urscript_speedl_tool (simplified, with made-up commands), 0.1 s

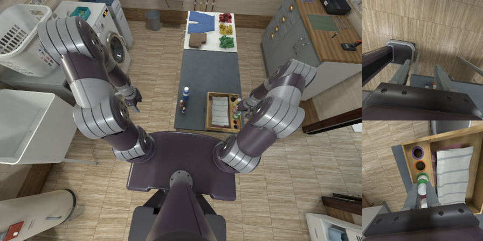R 411 777 359, 0 100 -1, -100 0 10, 21. L -265 660 354, 0 100 0, 10 0 99, 60. Base. Camera 1712, 0 93 36, 100 0 0

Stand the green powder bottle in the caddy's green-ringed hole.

right: speedl(in_tool([-0.001, 0.000, 0.027, 0.00, 0.00, 0.00]), a=5)
right: rq_move(205)
left: speedl(in_tool([0.000, 0.000, 0.000, 0.00, 0.00, 0.00]), a=5)
left: rq_move(91)
set_base([0.000, 0.000, 0.00])
